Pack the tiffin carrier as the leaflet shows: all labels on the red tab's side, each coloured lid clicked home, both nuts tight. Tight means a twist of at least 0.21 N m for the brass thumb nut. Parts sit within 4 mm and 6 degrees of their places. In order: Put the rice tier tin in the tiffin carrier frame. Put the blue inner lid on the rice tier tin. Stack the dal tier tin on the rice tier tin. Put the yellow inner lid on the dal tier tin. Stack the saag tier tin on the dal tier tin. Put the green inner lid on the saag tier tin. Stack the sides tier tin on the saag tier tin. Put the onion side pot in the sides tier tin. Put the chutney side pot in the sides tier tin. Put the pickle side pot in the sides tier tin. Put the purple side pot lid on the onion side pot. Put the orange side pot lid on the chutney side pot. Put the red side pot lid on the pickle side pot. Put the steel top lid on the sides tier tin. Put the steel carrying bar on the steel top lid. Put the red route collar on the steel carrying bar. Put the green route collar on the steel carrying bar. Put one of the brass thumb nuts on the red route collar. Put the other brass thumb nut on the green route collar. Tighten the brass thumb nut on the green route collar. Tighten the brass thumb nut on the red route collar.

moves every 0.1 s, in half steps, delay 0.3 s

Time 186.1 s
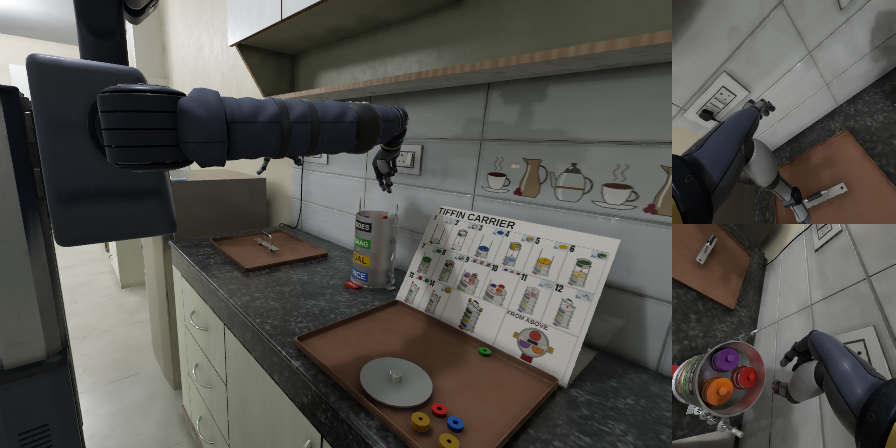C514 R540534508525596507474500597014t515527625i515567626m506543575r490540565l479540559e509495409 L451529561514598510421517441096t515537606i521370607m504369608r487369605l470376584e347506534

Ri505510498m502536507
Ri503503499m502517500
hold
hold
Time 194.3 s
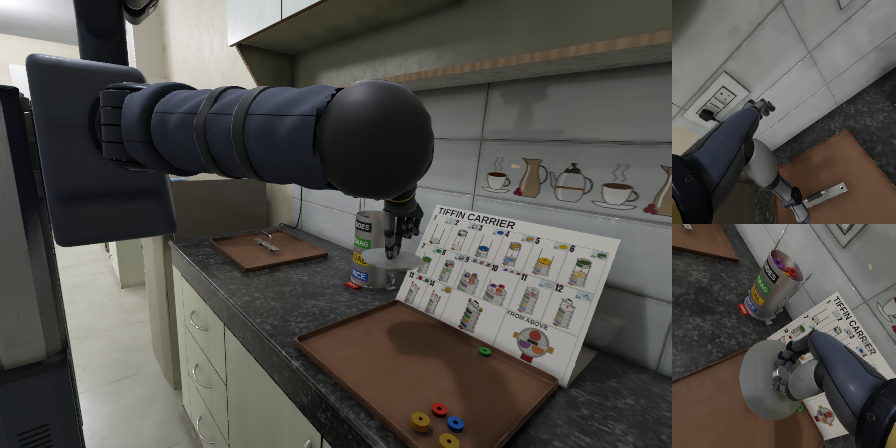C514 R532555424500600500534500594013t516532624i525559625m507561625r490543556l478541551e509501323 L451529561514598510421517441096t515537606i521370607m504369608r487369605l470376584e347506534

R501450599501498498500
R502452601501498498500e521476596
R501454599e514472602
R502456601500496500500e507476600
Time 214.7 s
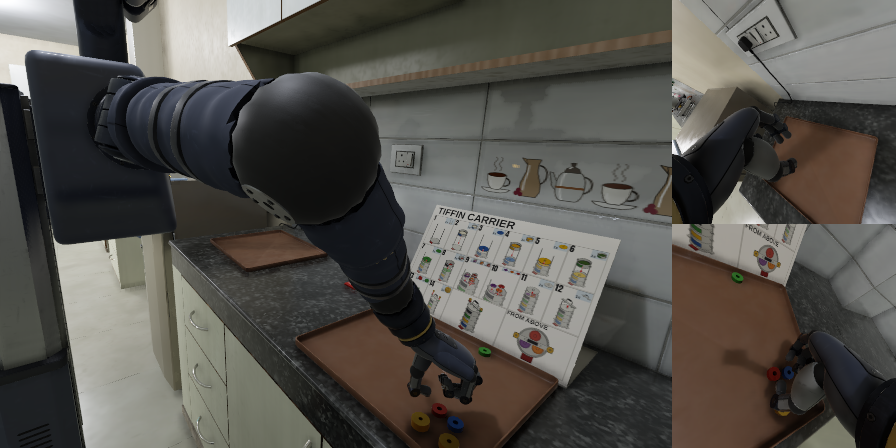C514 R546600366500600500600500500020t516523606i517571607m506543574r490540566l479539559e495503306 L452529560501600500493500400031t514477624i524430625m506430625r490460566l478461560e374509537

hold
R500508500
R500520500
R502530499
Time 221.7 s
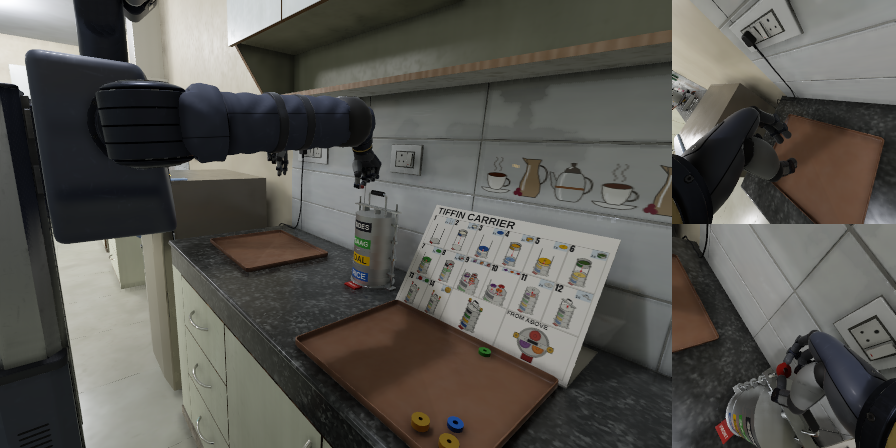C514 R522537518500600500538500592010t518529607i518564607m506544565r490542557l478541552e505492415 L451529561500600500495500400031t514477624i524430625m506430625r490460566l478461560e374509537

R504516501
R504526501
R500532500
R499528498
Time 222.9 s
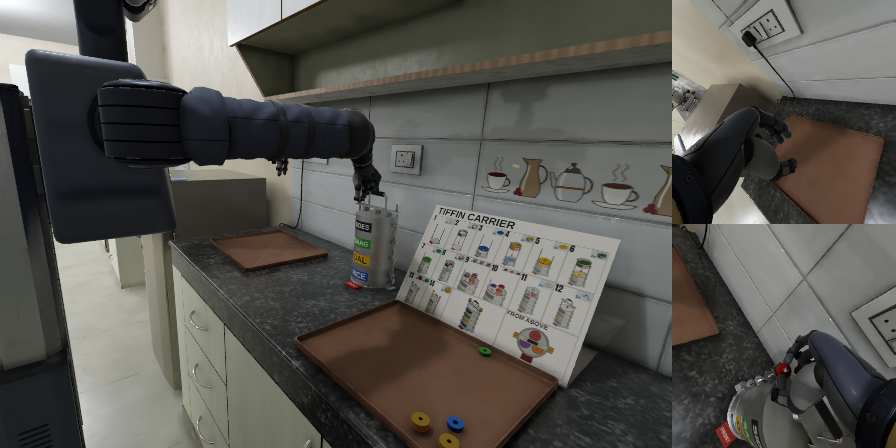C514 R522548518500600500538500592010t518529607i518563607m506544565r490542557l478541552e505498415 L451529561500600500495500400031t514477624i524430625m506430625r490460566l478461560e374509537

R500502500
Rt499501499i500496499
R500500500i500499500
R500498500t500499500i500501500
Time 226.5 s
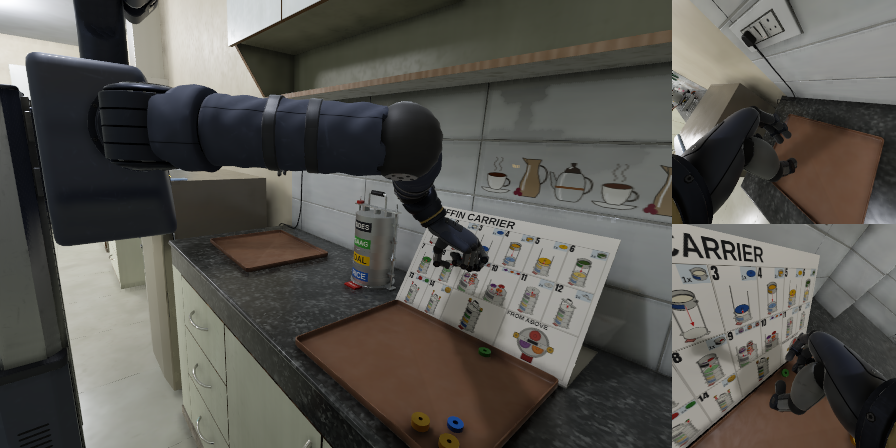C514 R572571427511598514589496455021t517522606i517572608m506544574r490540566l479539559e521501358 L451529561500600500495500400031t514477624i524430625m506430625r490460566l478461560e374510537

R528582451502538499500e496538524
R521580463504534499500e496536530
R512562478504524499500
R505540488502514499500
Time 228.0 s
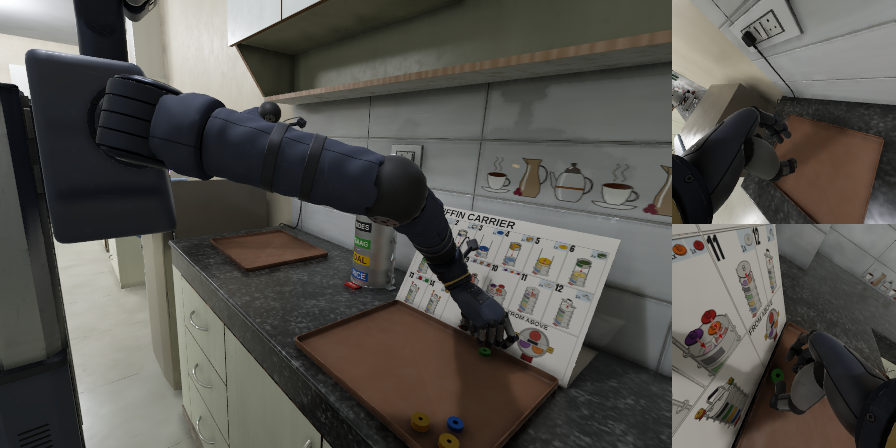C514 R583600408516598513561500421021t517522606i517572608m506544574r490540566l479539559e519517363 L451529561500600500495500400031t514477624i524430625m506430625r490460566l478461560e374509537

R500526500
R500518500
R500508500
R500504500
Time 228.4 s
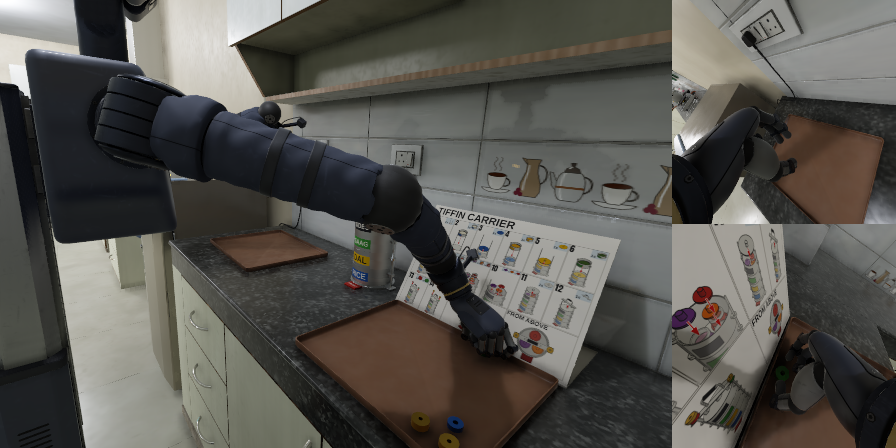C514 R583607408516598512561500421021t517522606i517572608m506544574r490540566l479539559e518520365 L451529561500600500495500400031t514477624i524430625m506430625r490460566l478461560e374509537

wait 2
R500502500t500504500i500496500
Rt500505500i500495500
R500504500i500495500
Ri500495500
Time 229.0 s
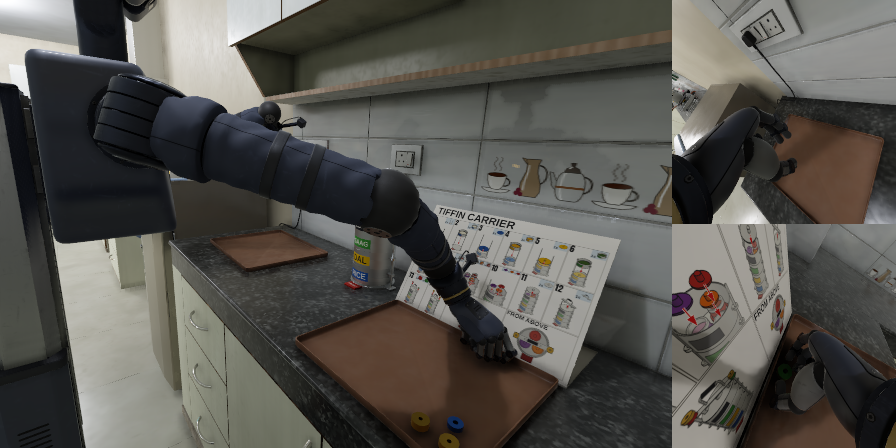C514 R583608408516598513561500421021t517522606i517572608m506544574r490540566l479539559e518522366 L451529561500600500495500400031t514477624i524430625m506430625r490460566l478461560e374509537

Ri500495500
Rt500502500i500495500
Rt500503500i500495500
Ri500499500
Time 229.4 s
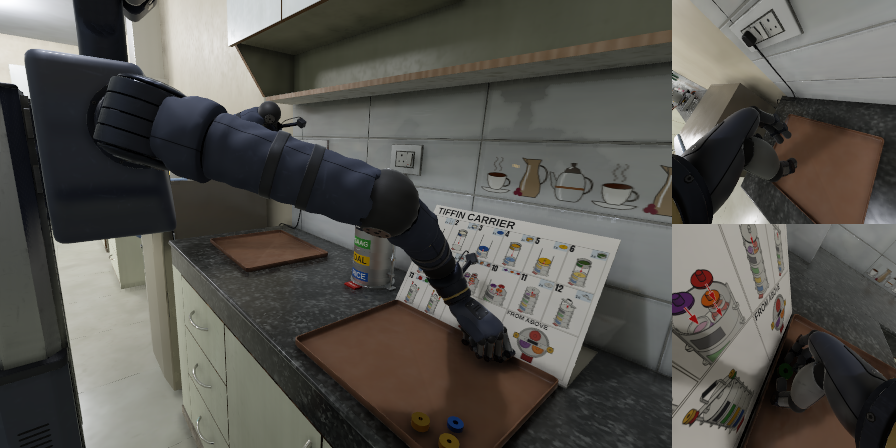C514 R583609408516598513561500421013t517527606i517566608m506544574r490540566l479539559e518522366 L451529561500600500495500400031t514477624i524430625m506430625r490460566l478461560e374509537

Rt500501500i500498499m500500499r500500499
Rt500503499i500497498m500500497r500500497l500501498
Rt500502499i501496498l501500497
Rt500503499i501495498m500500497r500500497l501500497
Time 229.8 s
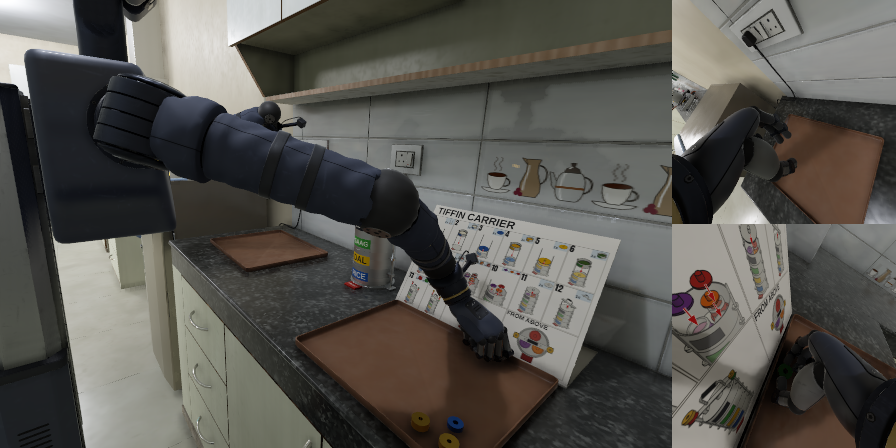C514 R583609408516598513561500421010t517528606i518562608m506543574r490540566l479539559e518522366 L451529561500600500495500400031t514477624i524430625m506430625r490460566l478461560e374509537

Rm500500497r500500497l501501498
Rm500500497r500500497l500500498
R499500498m500500497r500500497l500500498
R499486498
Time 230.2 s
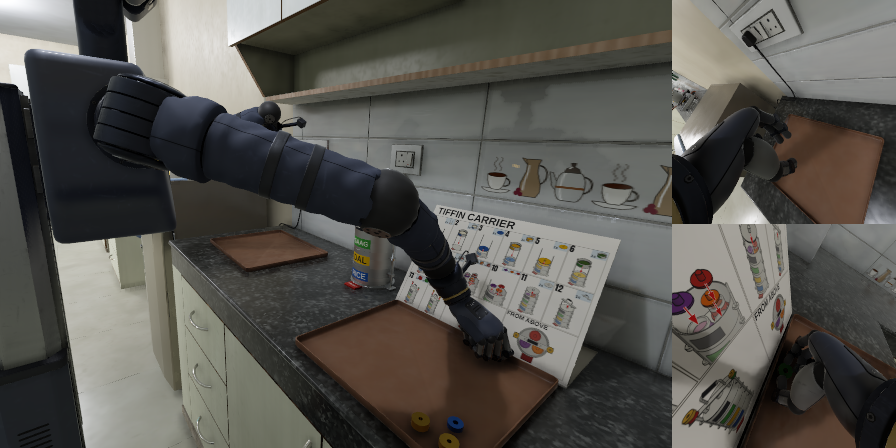C514 R583609408516598513561500421009t518529606i518563608m506544570r490540562l479539556e518522366 L451529561500600500495500400031t514477624i524430625m506430625r490460566l478461560e374509537

R500466500i501495498m500500497r500501498l500501498
R496440509500492500500t499500499i500496498m500501499l500501499e508462475
R491424519500482500500r500502500l500501500e510452470
R480418539500472500500m500500501r500501501l500500501e509450474
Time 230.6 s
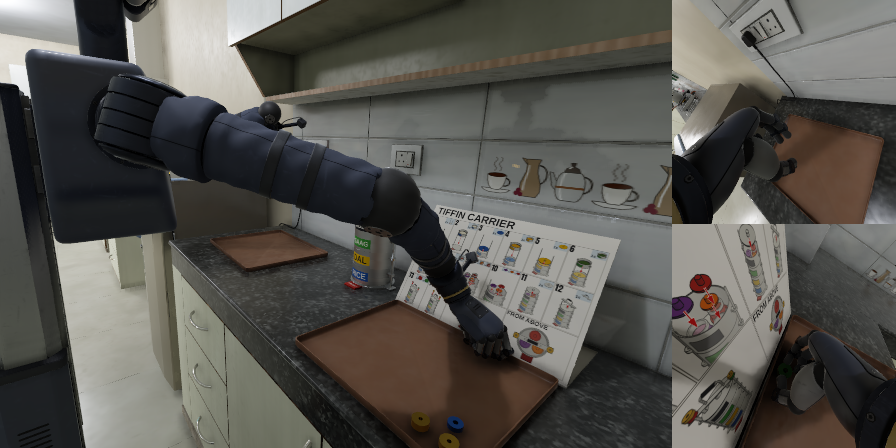C514 R583607408516598512561500421009t518530606i518563608m506544567r490540559l479540554e518521365 L451529561500600500495500400031t514477624i524430625m506430625r490460566l478461560e374509537

R471418558500466500500i501496499m500500502
R466422572500462500500
R463426577501464502500t500502499
R462428579501466502500m500500499
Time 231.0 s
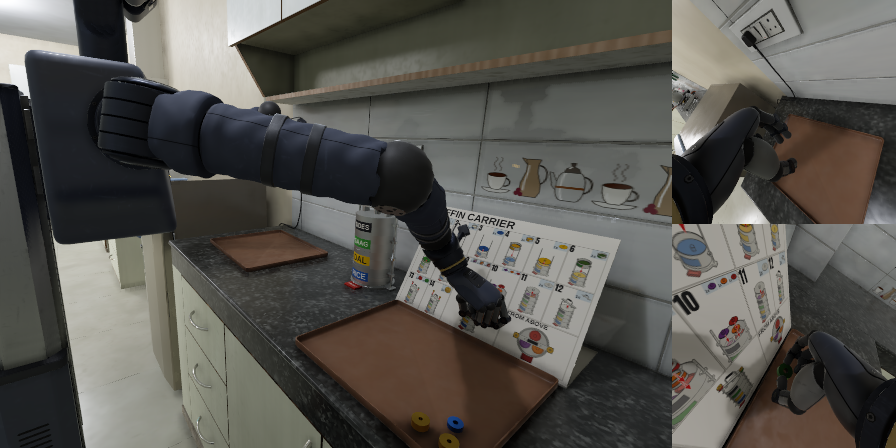C514 R580591414515598515572500431010t517529606i518562608m506544567r490541559l478540554e520512360 L451529561500600500495500400031t514477624i524430625m506430625r490460566l478461560e374509537

R461428582500466500500t500501499e504466522
R461430582500466500500e504466528
R461432584500466500500m500500501e502470531
R461434584500466500500t500501500r500500501l501500501e502474531
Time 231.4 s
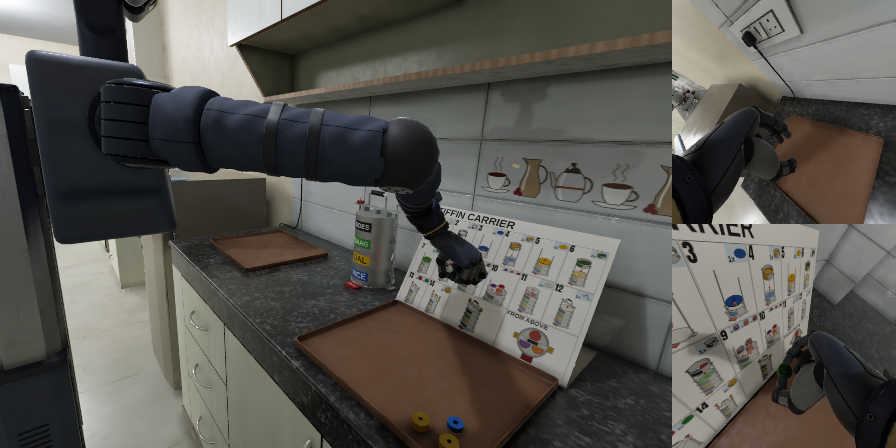C514 R572575431510598518588500452009t517529606i518562608m506544567r490541560l478540554e520505360 L451529561500600500495500400031t514477624i524430625m506430625r490460566l478461560e374509537

R459434584501466502500e499470534
R459436584501466502500e498472538
R460436586502466499500e496472538
R460438586502464499500
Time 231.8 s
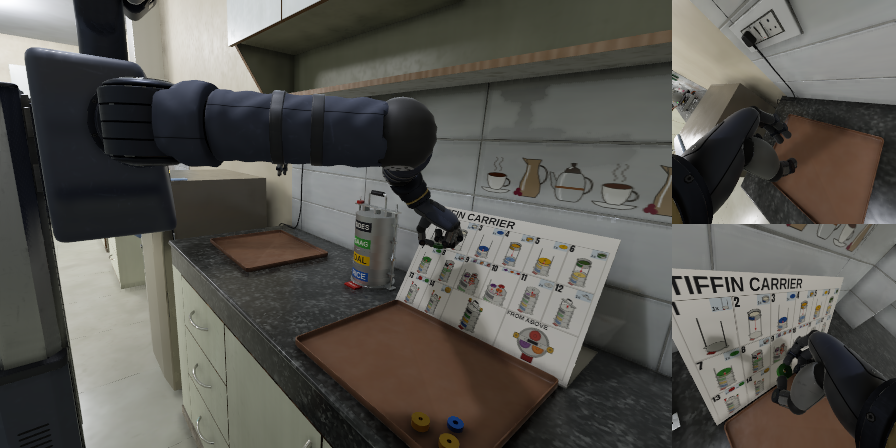C514 R564560448505598520597500475010t518529606i518562608m506544568r490541560l479540554e521499366 L451529561500600500495500400031t514477624i524430625m506430625r490460566l478461560e374509537

R458440587500464500500
R460444586500462500500
R461450582500462500500
R466462572500464500500e489484543
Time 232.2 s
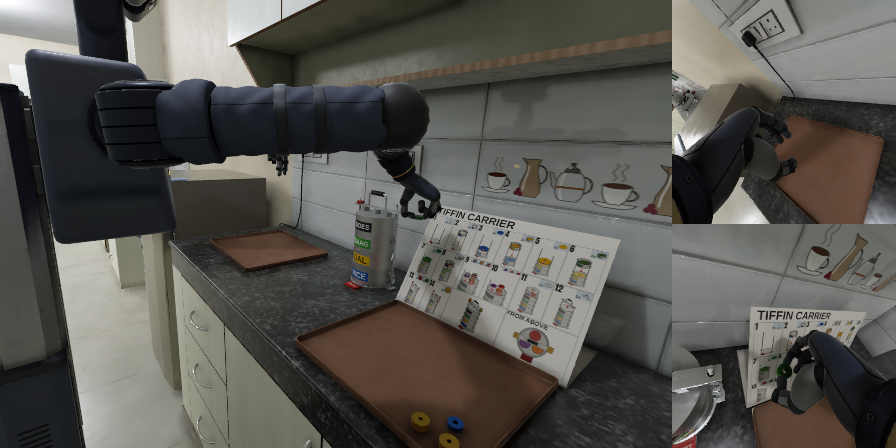C514 R555547467500598520600500501010t518529607i518562608m506544568r490541561l479540555e520493375 L451529561500600500495500400031t514477624i524430625m506430625r490460566l478461560e374509537

R473474558502468499500e492488529
R483488536502476501500
R492498515502484501500
R499504502500492500500
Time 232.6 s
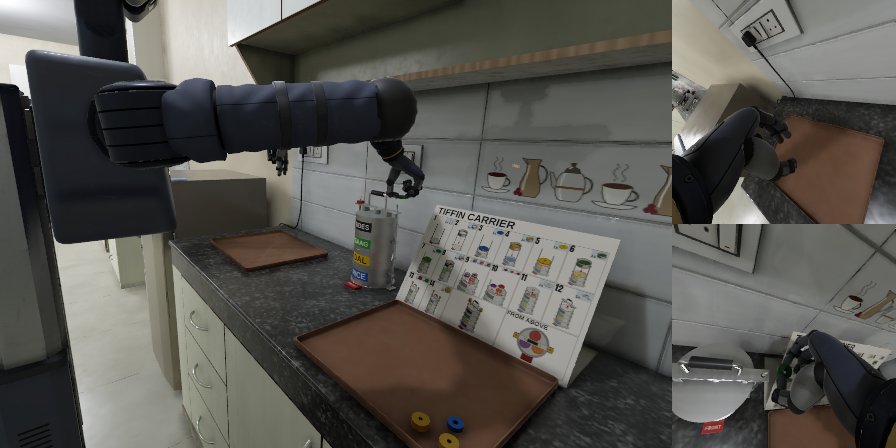C514 R547538483494598519596500528010t518529607i518562608m506544568r490541561l479540555e518489385 L451529561500600500495500400031t514477624i524430625m506430625r490460566l478461560e374509537

R502502499500496500500
R500500500
hold
hold
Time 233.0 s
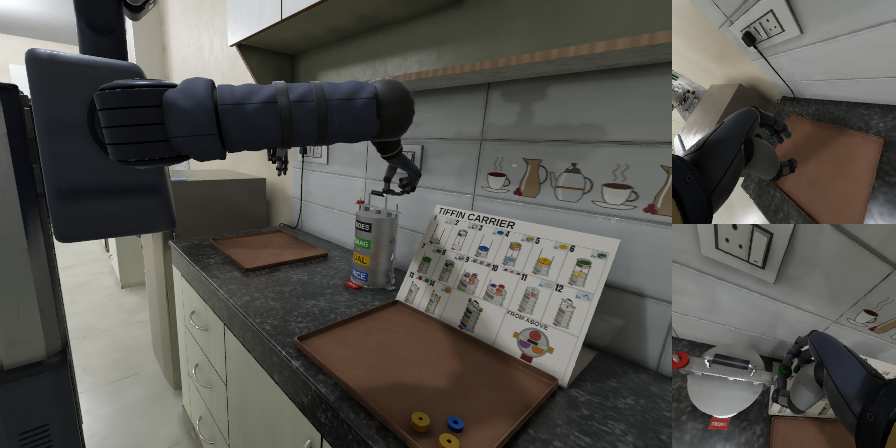C514 R545537487492598519593500538010t518529607i518562608m506544568r490541561l479540555e518489387 L451529561500600500495500400031t514477624i524430625m506430625r490460566l478461560e374509537

hold
R504506499
R506514500
R504526501
R501532502
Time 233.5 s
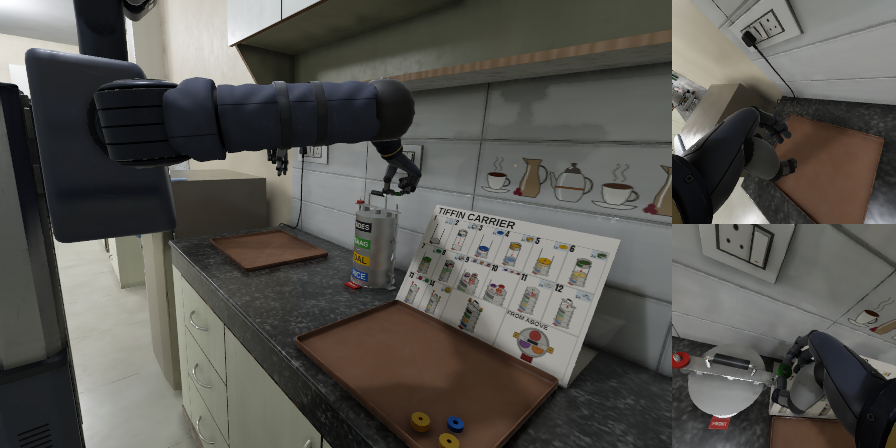C514 R545537487492598519592500538010t518529607i518562608m506544568r490541561l479540555e518489387 L451529561500600500495500400031t514477624i524430625m506430625r490460566l478461560e374509537

R498528501
R500520500
R500518500
R499522498
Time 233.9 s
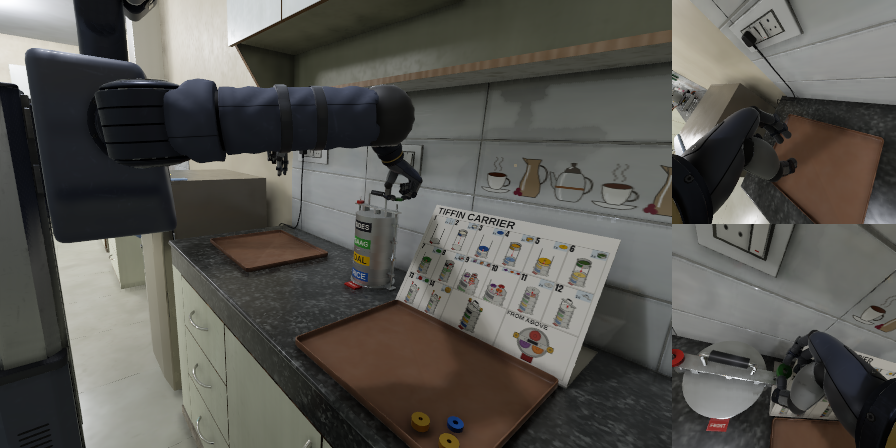C514 R546542487492598519592500538010t518529607i518562608m506544568r490541561l479540555e518492387 L451529561500600500495500400031t514477624i524430625m506430625r490460566l478461560e374509537

R499524498
R500520500
R500512500
hold
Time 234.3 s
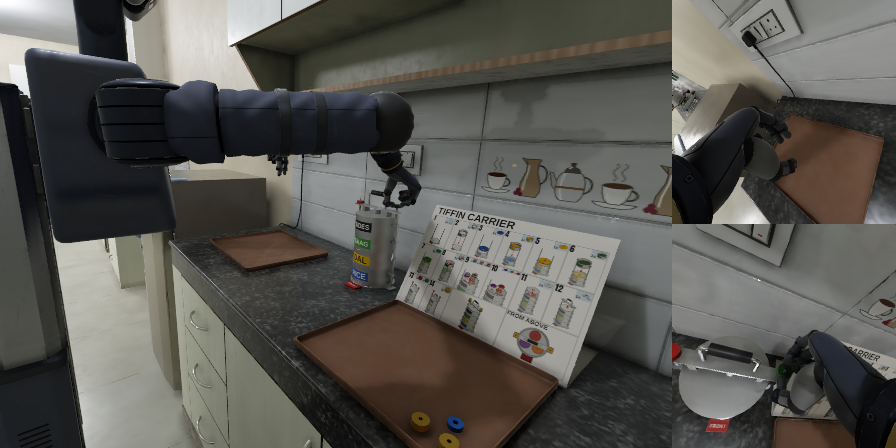C514 R546546487492598519592500538010t518529607i518562608m506544568r490541561l479540555e518494388 L451529561500600500495500400031t514477624i524430625m506430625r490460566l478461560e374509537

hold
hold
R500500500i500498499
R500498500t500500501i500499500
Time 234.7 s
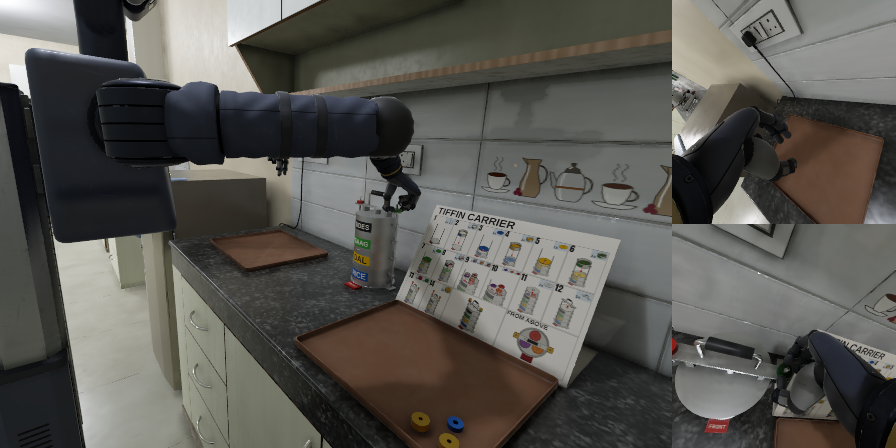C514 R546549487492598519592500538009t518529607i518562608m506544568r490541561l479540555e518496387 L451529561500600500495500400031t514477624i524430625m506430625r490460566l478461560e374509537

R500496500t500498500i500501500
R500494500t500496501i500503500
R500488500t500496500i500504500e499486504
R500478500t499493500i499508500m500500502r500500501l500500501
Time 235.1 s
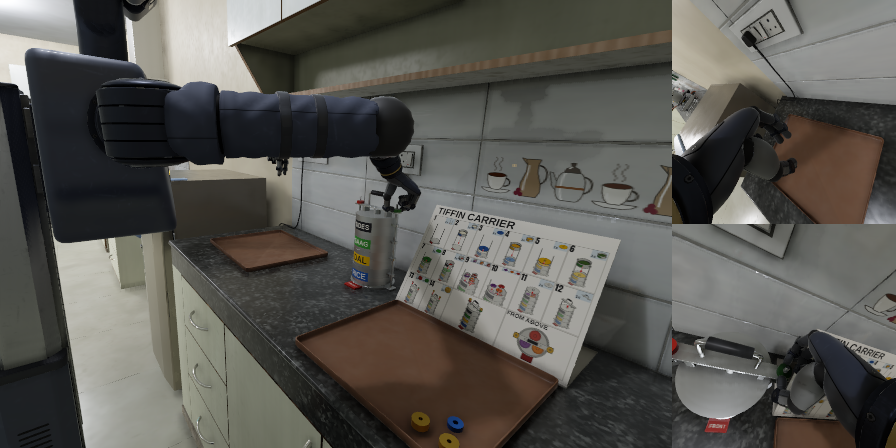C514 R546549487492598519592500538010t518529607i518563608m506544568r490541561l479540555e518496387 L451529561500600500495500400031t514477624i524430625m506430625r490460566l478461560e374509537

R500466500t499497499i499507499m500499504r500500502l500500502
R500460500i499504499m500499505
R500464500r500500502l500500502
R500476500m500500502r500500502
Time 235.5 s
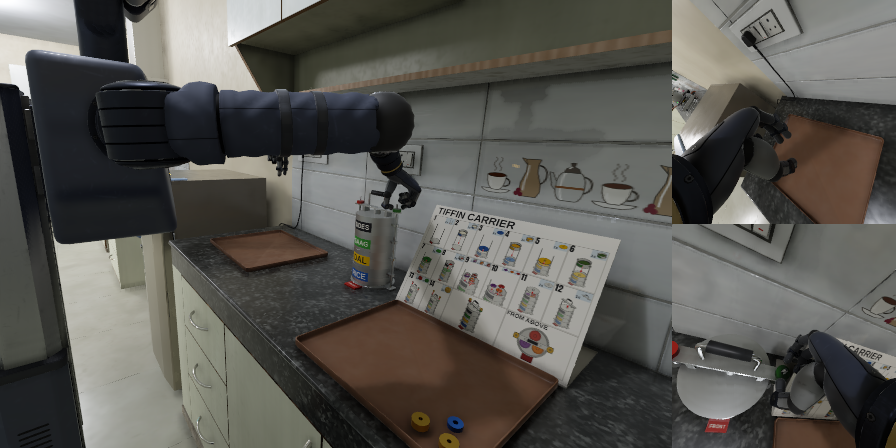C514 R546546487492598519592500538018t518524607i518568609m506544568r490541561l479540555e518493388 L451529561500600500495500400031t514477624i524430625m506430625r490460566l478461560e374509537

R500488500l500500502
Rr500500502
Rm500500501r500499501l500499501
Rr500499501
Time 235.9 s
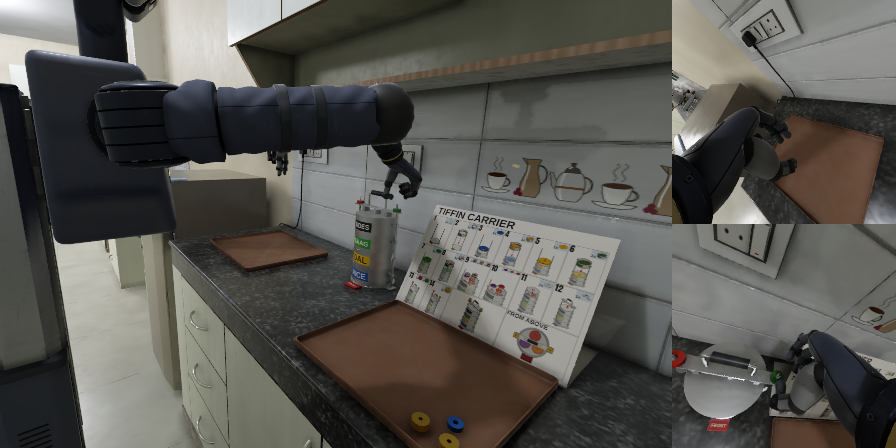C514 R546539487492598519592500538020t517522607i517572608m506543573r490541563l479540557e518491387 L451529561500600500495500400031t514477624i524430625m506430625r490460566l478461560e374509537

hold
Rt500498504i500504506m500500504
Rt501489513i501514515m499505522
Rt500477517i503526516m498528543
Rt499471511i506527508m499552543r500500501
Rt500478504i506515502m500555526l501500501
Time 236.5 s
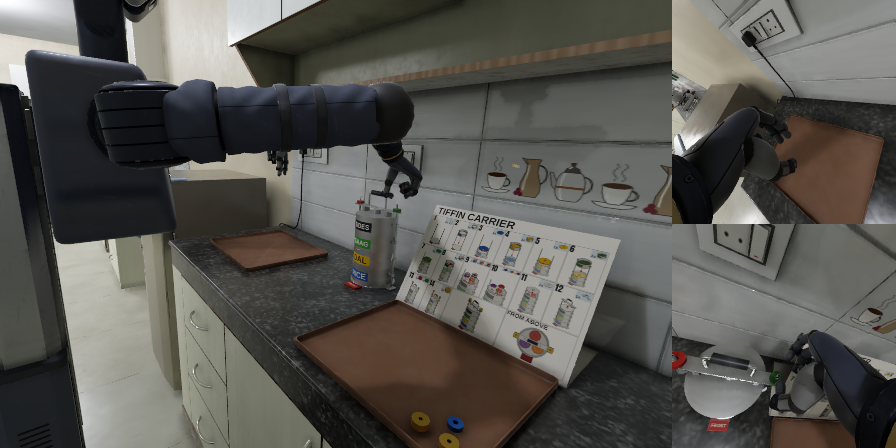C514 R546539487492598519592500538023t517521609i517575612m506543577r490540565l478539559e518490387 L451529561500600500495500400031t514477624i524430625m506430625r490460566l478461560e374509537

Rt499489500m502537507
Rt498495499i502502500
hold
hold
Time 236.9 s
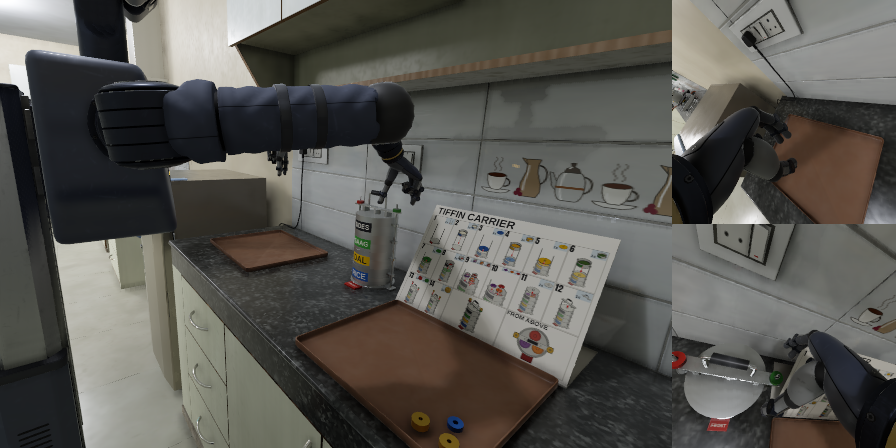C514 R546539487492598519592500538095t517490624i523604625m505597626r490540566l479539560e518490387 L451529561500600500495500400031t514477624i524430625m506430625r490460566l478461560e374509537

R500502494499494498500t500504501i500494501m500496500
R503506482499488498500t500512501i500488501m500488500
R510518456499480496500t500512501i500487500m500488500
R515530429497474497500t500513500i500489500m500488500
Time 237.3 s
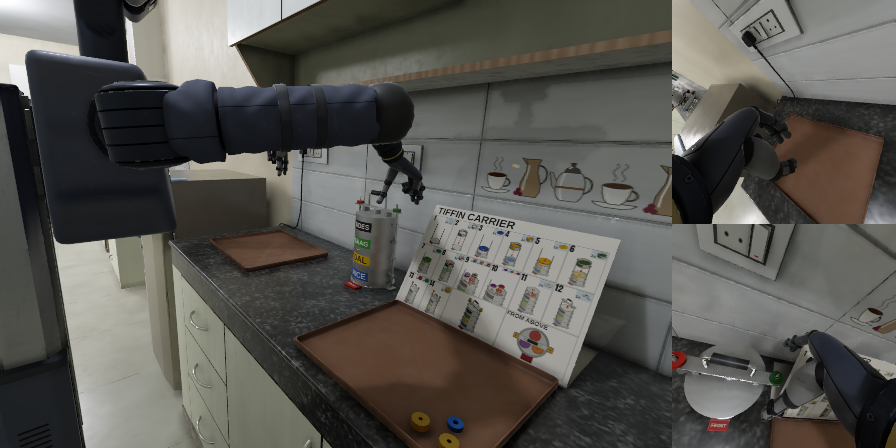C514 R546539487492598519592500539096t515488623i524605625m506606625r490540566l479539560e518490387 L451529561500600500495500400031t514477624i524430625m506430625r490460566l478461560e374509537

R518540408497470497500t500512500i500489500m500488500e513516405
R517542400497470497500t500513500i500488500m500488500e508516394 Le498498501
R512542397499472496500t500513500i500489500m500488500e501522392
R509544398499472496500t500511500i500488500m500488500e494518398 Le498492501
